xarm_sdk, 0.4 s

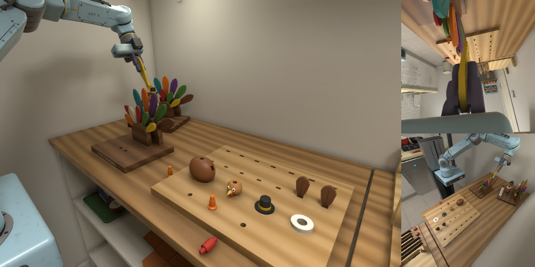R 616 228 289, 0 -50 -86, 100 -1 1, 6. Base. Camera 145 -482 363, 69 62 -38, 66 -75 -1
arm.set_servo_cartesian([615.5, 228.4, 288.6, 179.5, 30.3, 89.1])
arm.set_gripper_position(67)
base.move(0.0, 0.0, 0.0)

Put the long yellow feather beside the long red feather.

arm.set_servo_cartesian([601.8, 313.4, 277.6, 179.7, 35.1, 89.2])
arm.set_gripper_position(0)
base.move(0.0, -0.1, 0.0)
